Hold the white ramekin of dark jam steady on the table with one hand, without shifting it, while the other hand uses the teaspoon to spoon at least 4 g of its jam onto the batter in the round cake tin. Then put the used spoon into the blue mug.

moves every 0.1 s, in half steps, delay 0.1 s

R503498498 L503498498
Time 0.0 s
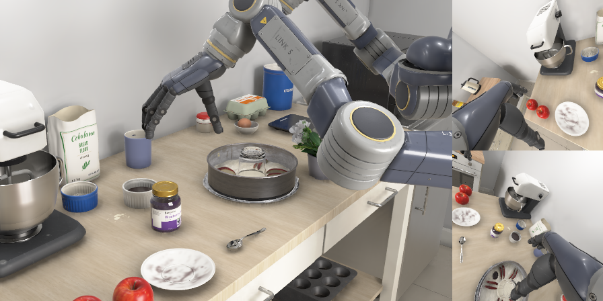C522 R520576580500600500401500488096t515488623i521606624m504606625r487607622l472604602e600574610 L485583480500600500599500512096t515512623i521394624m504394625r487393622l472396602e548568423

Lt507496501i500497499m500499500
Lt537474501i501491496m500491499r500496499
Lt558443487i503475486m500478495r498487495l497496497
Lt551417467i505469479m500461483r496472485l494491493
Lt512411453i505470475m500464479r496469480l490484486
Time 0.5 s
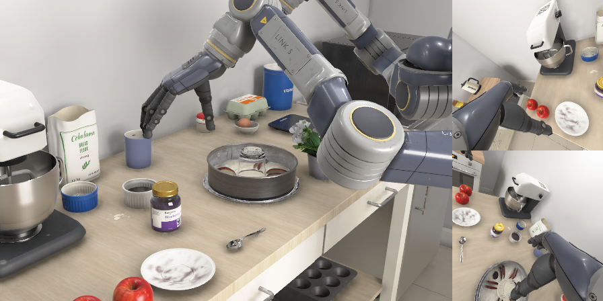C522 R520576580500600500401500488096t515488623i521606624m504606625r487607622l472604602e600574610 L485583480500600500599500512090t550490624i522386621m504384624r487388620l471395602e548567423

Lt486437463r497478484l491484485
Lt480467480i501494493m500491491r498488489l493487486
Lt486487492i500497496m501496496l497494493
Ll498496495
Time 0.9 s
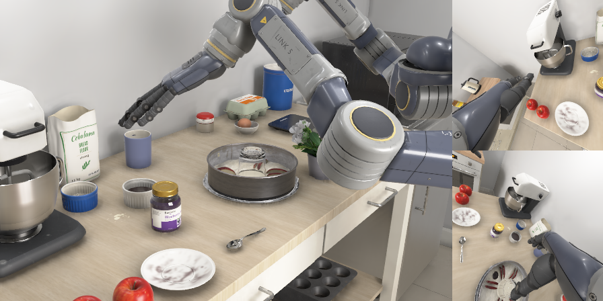C522 R520576580500600500401500488096t515488623i521606624m504606625r487607622l472604602e600574610 L485583480500600500599500512033t563402578i526359600m504349604r483357600l462380590e548567423

Lt495497499l499498497
Ri501500500r500489501l500498501
Ri502500500m501500500r500458494l502476507 Ll499498497
Rm502500500r502436467l506446496 Lt500500499
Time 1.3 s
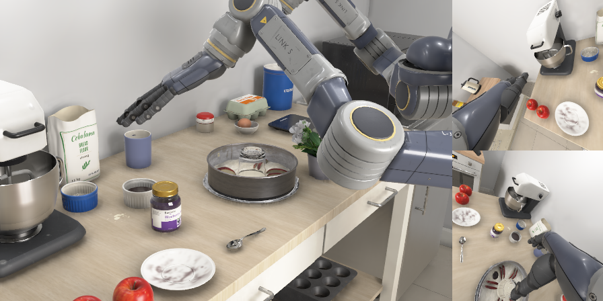C522 R520576580500600500401500488096t515488623i521606624m504606625r487605622l472604602e600574610 L485583480500600500599500512029t556396575i526359601m505346602r482355598l461379588e548567423

Rm502500500r503448447l507438468 Lt501500499
Ri501500500r502475456l504461454 Lt500500499
Rl502488462
hold
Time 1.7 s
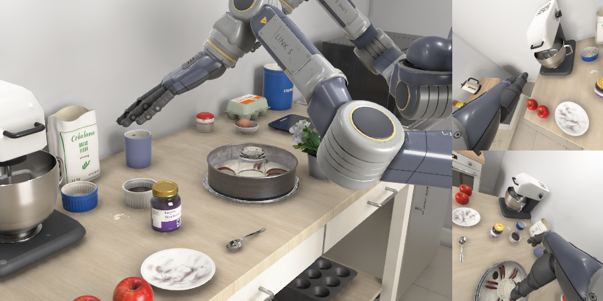C522 R520576580500600500401500488096t515488623i523606624m506606625r490540575l478538577e600574610 L485583480500600500599500512028t556396574i526359601m505346602r482355598l460379587e548567423

Rt500501500i500499500m500499500r500501495l501500494
R503502493500502500500t500509501i500488501m500491500
R502508487500504500500t500511501i500485501m500488500
R502518476500510500500t500515501i500487500m500488500
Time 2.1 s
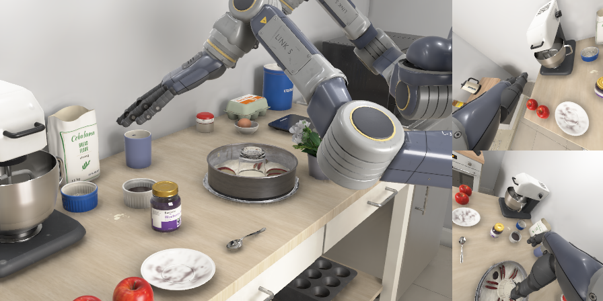C522 R520576580500600500401500488096t515490624i524602625m506604625r490540568l479539560e600574610 L485583480500600500599500512028t555396574i526359601m505346602r482355598l460379587e548567423

R501532462500518500500t500513500i500489500m500488500
R501544451501522502500t500513500i500488500m500488500 Ll500498497
R500554442501526502500t500514500i500487500m500488500
R500560442500526500500t500513500i500488500m500488500
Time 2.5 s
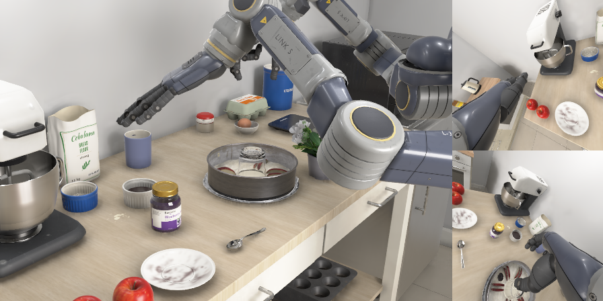C522 R520583573500600500400500500064t515507624i524584625m506588625r490540567l479539560e600574610 L485583480500600500599500512028t555396574i526359600m505346602r482355598l460379587e548567423

R499564444500526500500t500511500i500488500m500488500
R499566447500524500500t500509500i500488500m500488500
R500566449500524500500t500509500i500495500m500488500
R500568449500524500500t500508500i500495500m500495500e451508492
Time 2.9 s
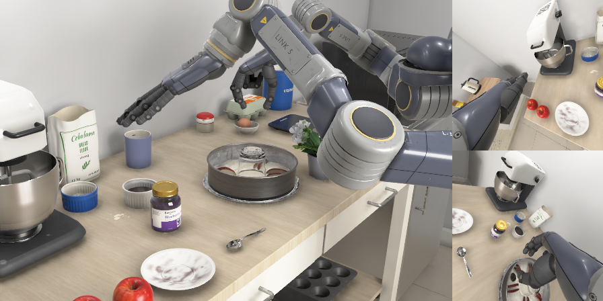C522 R519597561500600500402500520035t515521624i524569625m506573625r490540567l479539560e596574609 L485583480500600500599500512028t555396574i526359600m505346602r482355598l461379587e548567423

R500568449500522500500t500503500m500495500
R500568449500522500500i500499500m500499500
R501568451501524502500t501508498i500496499m500494498r500500498l500500499
R501568451501524502500t500501500i500499500m500499500r500500499l500501500
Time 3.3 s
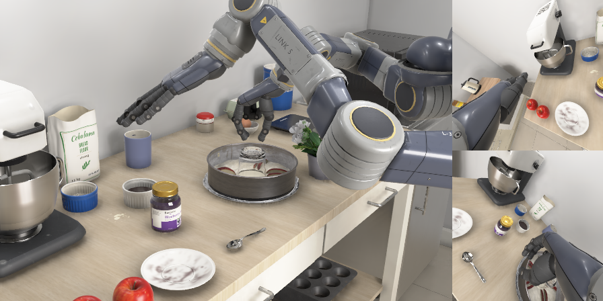C522 R519613550501600500407500537023t515527624i524565625m506566626r490540567l479539560e584575606 L485583480500600500599500512029t555396574i526359600m505346602r482355598l461379587e548567423

R500568453500522500500t501508498i499495499m500496499r500500498l500500499
R501570455500520500500t500498500i500501500m500501500r500500501l500500501e430534465
R500572458500520500500t500498500m500501500
R501572460500518500500r500500501
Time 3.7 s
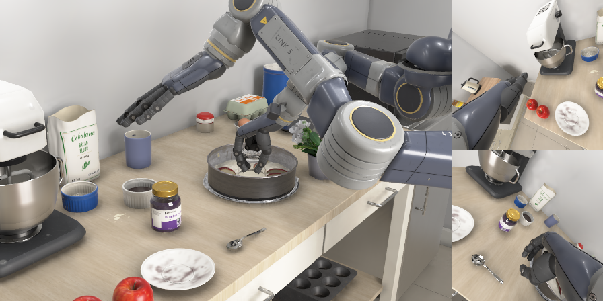C522 R518629540500600501414500552013t516533623i523561625m506562625r490540565l479539559e569579599 L485583480500600500599500512029t555396574i526359600m505346602r482355598l461379587e548567423

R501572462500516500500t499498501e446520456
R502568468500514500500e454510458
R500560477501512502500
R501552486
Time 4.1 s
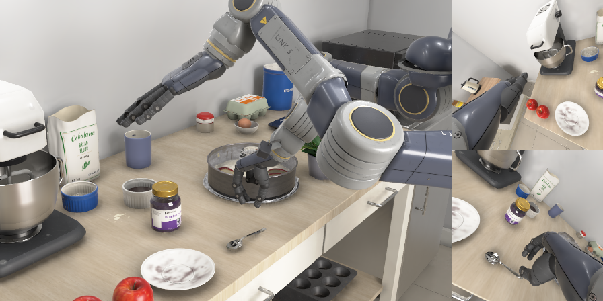C522 R518645532501600501421500562020t515529624i524564625m506564625r490540566l478539560e557584590 L485583480500600500599500512029t555396574i526359600m505346602r482355598l460379587e548567423

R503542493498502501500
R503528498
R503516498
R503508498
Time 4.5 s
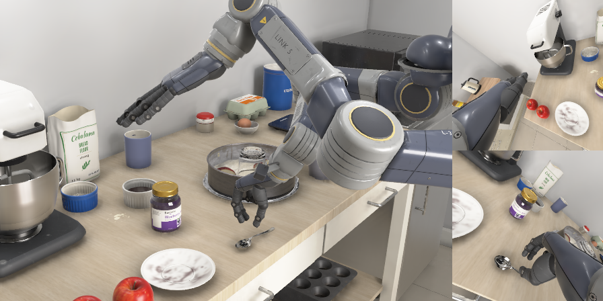C522 R518655530500600500424500564020t515529624i524564625m506564625r490540566l478539560e555589588 L485583480500600500599500512029t555396574i526359600m505346602r482355598l460378587e548567423

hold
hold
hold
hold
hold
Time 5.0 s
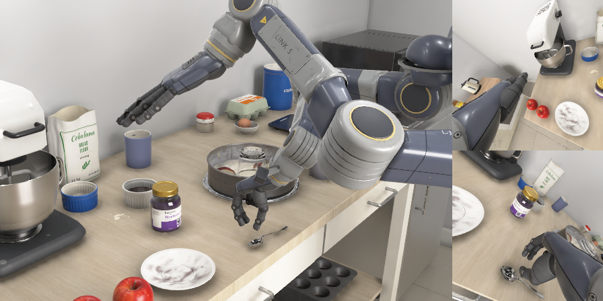C522 R518656530500600500423500564019t515529624i524564625m506564625r490540566l478539560e555589587 L485583480500600500599500512029t555396574i526359600m505346602r482355598l460378587e548567423

R503496498
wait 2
R503498498t500501500
R506498499499502498500t501504499i500499500m500499500
R513500499497502495500t502515496i499494499m500494498r500500498l501500498
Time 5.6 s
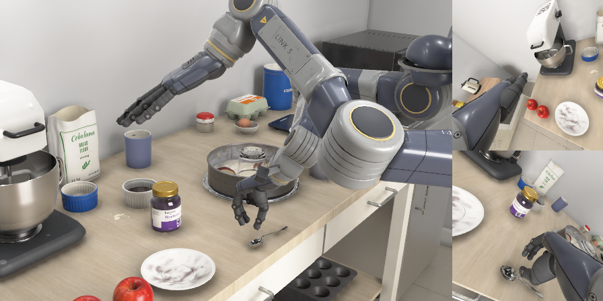C522 R518655530500600500424500564019t515530624i524564625m506564625r490540566l478539560e555589587 L485583480500600500599500512029t555396574i526359600m505346602r482355598l460378587e548567423

R523502500492504491500t500505499i500499500m500499500r500500499l501500500
R532502502488504488500t501514496i499494498m500494498r500500498l500500498
R535502505488506488500t499497501i501500500m500500501r500500501l500500501
R533502504490506487500t501508497i499495498m500495498r500500498l500500499e522516517
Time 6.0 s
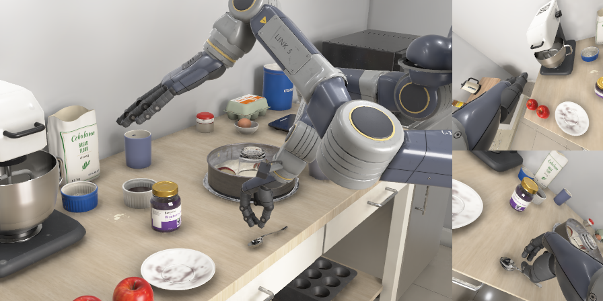C522 R523656531507600493426510566003t516541621i523559624m506560624r490540565l479539558e558590590 L485583480500600500599500512029t555396574i526359600m505346602r482355598l460378587e548567423

R526502501491504489500t499490503i501503502m500503502r500500501l500500501 Ll500499498
R517500501496502493500 Ll500498497
R509498499
R503498498500500500500 Ll499498497
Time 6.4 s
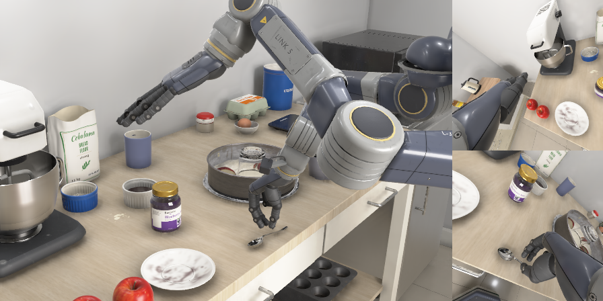C522 R528656531513598488429518568011t515535624i524561625m506561625r490540566l478539559e562592593 L485583480500600500599500512029t555396574i526359600m505346602r482355598l461378587e548567423

hold
hold
R502500499
R504504500
R504508500
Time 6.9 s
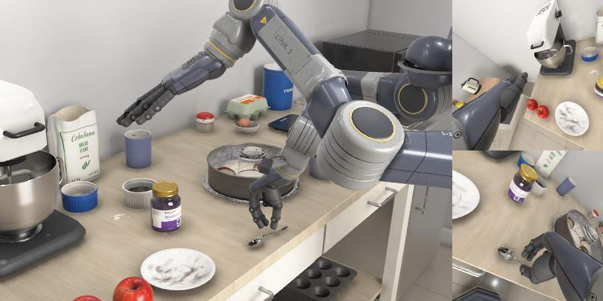C522 R528657531513598488429518568014t515532624i524561626m506562625r490540566l478539559e562592593 L485583480500600500599500512029t555396574i526359600m505346602r482355598l460379587e548567423

R504510500
R503510501
R502508499
R502508499
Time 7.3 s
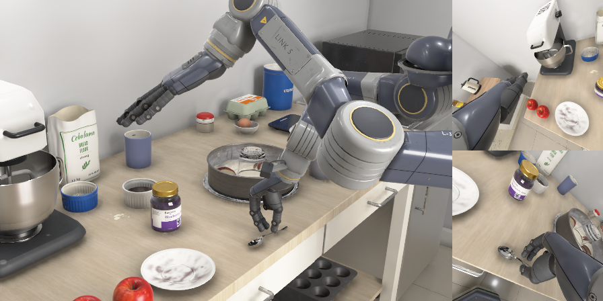C522 R529659532513598488429518568014t515532624i524561626m506562625r490540566l478539559e562593594 L485583480500600500599500512029t555396574i526359600m505346602r482355598l460379587e548567423

R503508498
R503506498
R502504499
R502504499
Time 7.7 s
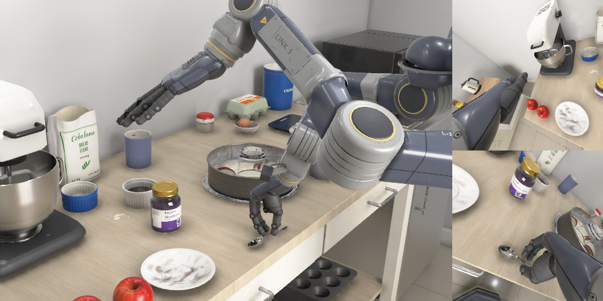C522 R529661532513598488429518568014t515532624i524561626m506562625r490540566l478539559e562594593 L485583480500600500599500512029t555396574i526359600m505346602r482355598l460379587e548567423

R502504499
R502504499
R503504498
R503504498
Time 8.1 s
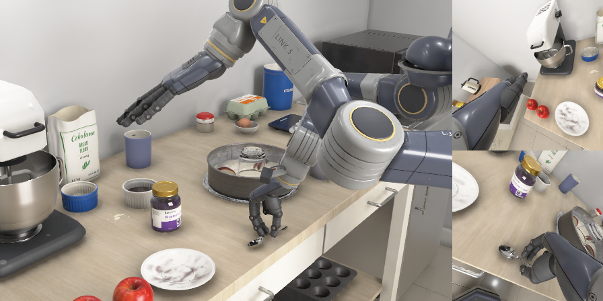C522 R529662532513598488429518568014t515532624i524561626m506562625r490540566l478539559e562594593 L485583480500600500599500512029t555396574i526359600m505346602r482355598l460379587e548567423

R502504496
R501504497
R502504499
R502498499
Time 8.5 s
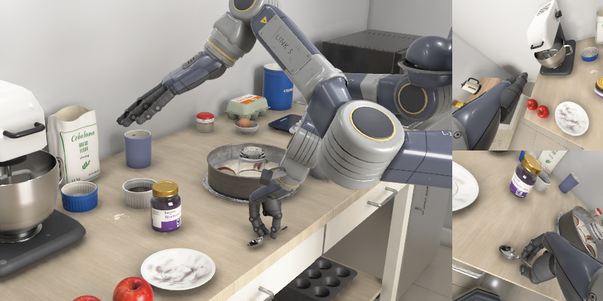C522 R528663532513598488429517568013t515532624i524560625m506562625r490540566l478539559e562595593 L485583480500600500599500512029t555396574i526359600m505346602r482355598l460378587e548567423

R503498498i500502500
Ri500502500
hold
Li500499499
hold
Rm500499500
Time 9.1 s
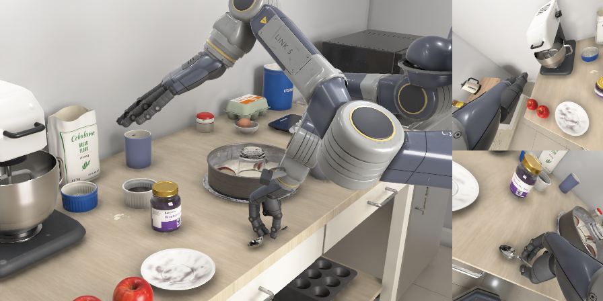C522 R529663532513598488429518568014t515532624i524562625m506562625r490540566l478539559e562594593 L485583480500600500599500512029t555396574i526358599m505346602r482355598l460378587e548567423

Rt500504500i500496500m500495500 Li500499498
hold
Rt500504500i500495500m500495500
Rt500504500i500495500m500495500 Li500500499
Rt500504500i500495500m500495500
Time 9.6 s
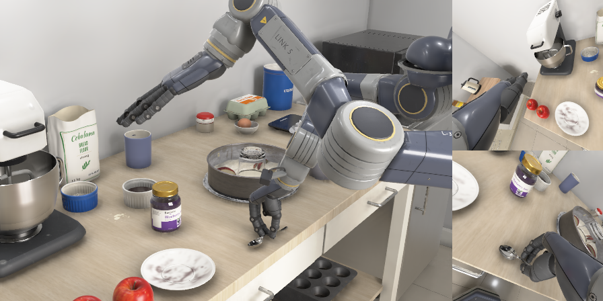C522 R529663532513598488429518568006t515536624i524558625m506557626r490540566l478539559e562594593 L485583480500600500599500512028t555396574i526359601m505346602r482355598l460378587e548567423

Rt500501500i500495500m500499499 Li500499499
R503500498t500502500i500499500m500498499 Li501496495l500498497
Rt501507498i499498499m500497498r500500499l501500499
Rt501509497m500496498r500500497l501500497
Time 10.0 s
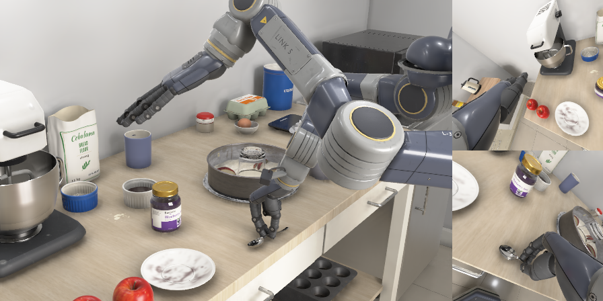C522 R529663532513598488429518568003t515536625i524554626m506555625r490540566l478539559e562594593 L485583480500600500599500512028t555396574i526360601m505346602r482355598l460378587e548567423

Rt501510497i499496499m500495499
Rt500508497m500495498r500500497
Rr500500497l501501498
Ri499496498l501501498
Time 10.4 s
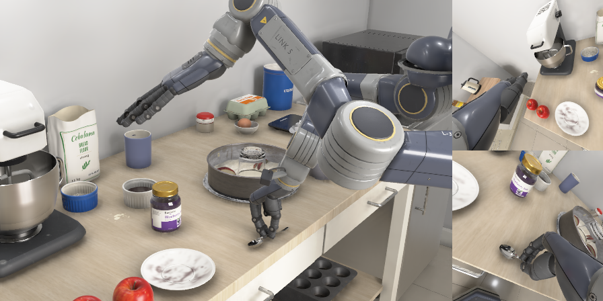C522 R529663532513598488429518568001t515538624i524554626m507554626r490540563l479539557e562594593 L485583480500600500599500512028t555396574i526360601m505346602r482355598l461378587e548567423

hold
Rr500501497l500500498
hold
R502496499
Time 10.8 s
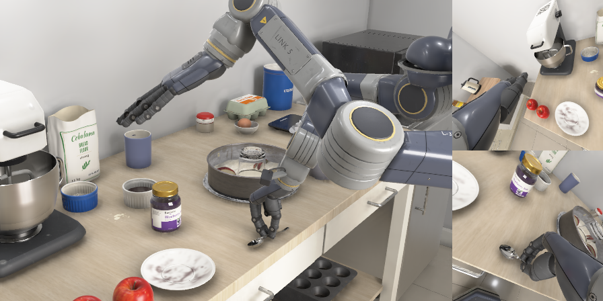C522 R529663532513598488429518568001t515537624i524554625m507554625r490541560l479540554e562594593 L485583480500600500599500512028t555396574i526360601m505346602r482355598l461378587e548567423

R502492499m499496499r500501498l500501499
R502488499
R503480498
R502470496
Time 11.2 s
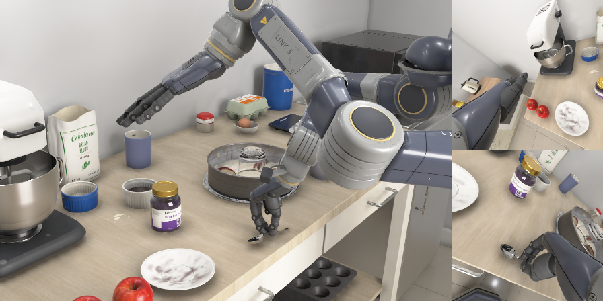C522 R529661532513598488429518568001t515537624i524554625m506554626r490542558l479541552e562594593 L485583480500600500599500512028t555396574i526360601m505346602r482355598l461378587e548567423

R499462498
R495456503502500499500
R486452511505498497500
R474448518510496497500
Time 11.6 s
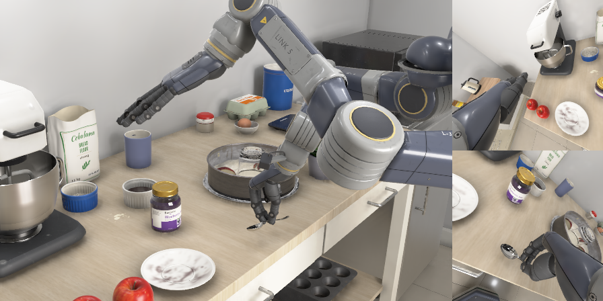C522 R528653532514598489429518568001t515537624i524554625m506554626r490542557l479541552e562590594 L485583480500600500599500512028t555396574i526360601m505346602r482355598l461378587e548567423

R460448526512494497500e492466495
R449448535517492497500
R443448541519492496500
R442448539519492496500
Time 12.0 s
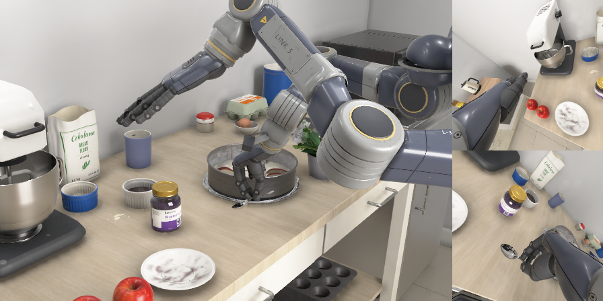C522 R518642540517599500426513566001t515537624i524554625m506554626r490542557l479541552e560581593 L485583480500600500599500512028t555396574i526360601m505346602r482355598l461378587e548567423

R442446539519492496500
R443444541519494496500
R445446540519496493500
R444446543519496493500e483468475
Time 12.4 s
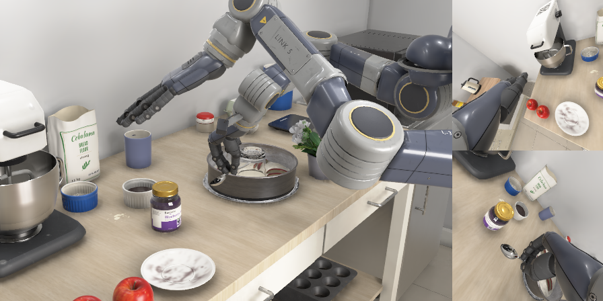C522 R504630550521597515423507563001t515537624i524554625m506554626r490542557l479541552e558571591 L485583480500600500599500512028t555396574i526360601m505346602r482355598l460378586e548567423

R442448544519498493500e481484476 L502502503
R443452546520500490500e475486470 L502506511503504501500
R443454548522500489500e470488465 L499516526507508500500l500499499
R441456549522500489500 L497530541511512503500
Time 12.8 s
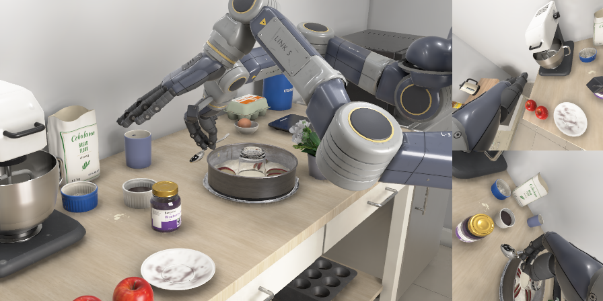C522 R491619560528592529423504563001t515537624i524554625m506554626r490542557l479541552e554565585 L485584482500600501599500510028t555396574i526360601m505346602r482355598l460378586e548568423

R440460548522498489500 L497542558514516503500l499499498
R438462549520496490500 L497548569516518504500l499498497
R437462547520496490500 L496552572516518507500
R435464543519492493500 L499554573514518512500i500497496l500498498
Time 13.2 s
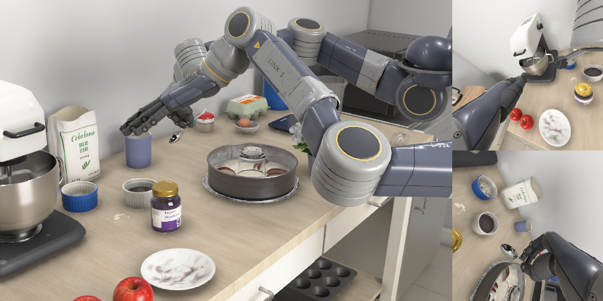C522 R478610572535583542422501563001t515537624i524554625m506554626r490542557l479541552e548562577 L483594496498599512600502498028t555396574i526360601m505346602r482355598l460378586e546575426

R432466538518488494500 L499554573512518516500e499540514
R434466537516484495500 L499554573507518519500l500499498
R440470531512482497500 L500552574503520521500l500499498
R450474525511484498500 L499548577503520524500l500501500
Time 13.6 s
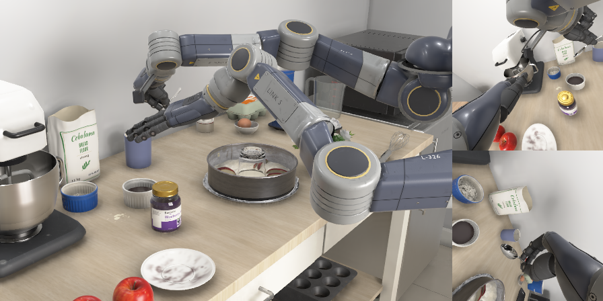C522 R462602581535576555417499555001t515537624i524554625m506554626r490542557l479541552e542562565 L482606513489598519598514485028t555396574i526359601m505346602r482355598l460376584e546584430

R465482516509488499500 L500544582500518523500l500501501
R480488510505490501500 L501542583497518523500
R491494505 L505538583496518521500e508510556
L508536584495518519500e512506558
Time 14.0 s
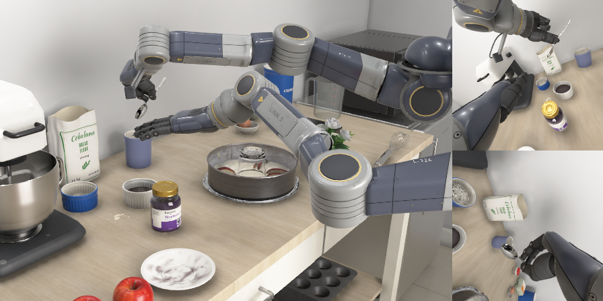C522 R455599585531573561413497548001t515537624i524554625m506554626r490542557l479541552e539563559 L480616532476595520591530470028t555396574i526359601m505346602r482355598l460377585e547591440

Rt501508498m500495497r499501500 L511532584495518519500e516508565
L514532585495520519500e519508568
L515526580495518519500
L516520570496516516500
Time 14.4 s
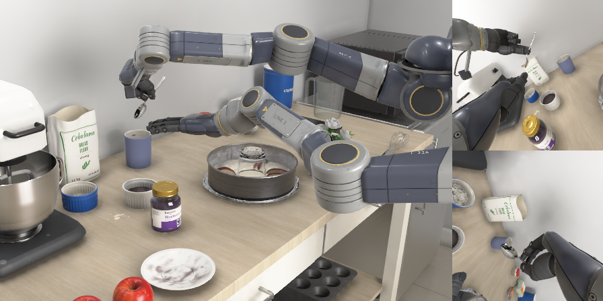C522 R455599585531573561412497548001t515537624i524554625m506553625r490542558l479541552e539563559 L482624551466592520580540456028t555396574i526359601m505346602r482355598l460377585e550592454

L515514552498512513500
Rm500498499 L509508530499508510500
R504498495 L505502513
hold
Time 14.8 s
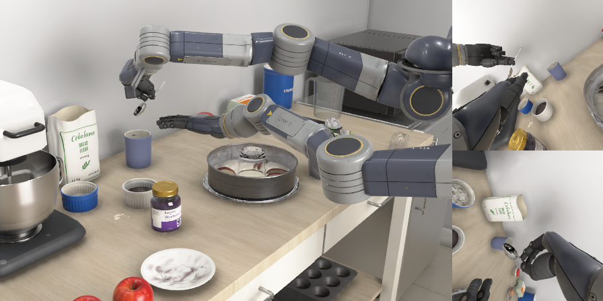C522 R455599585531573561412497548000t515538624i524554625m506552625r490542558l478541552e539563559 L484627562460589521573545448028t555396574i526359601m505346602r482355598l460377585e555593463

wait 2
L503498498
hold
L505498497
R505498497 L507496496
hold
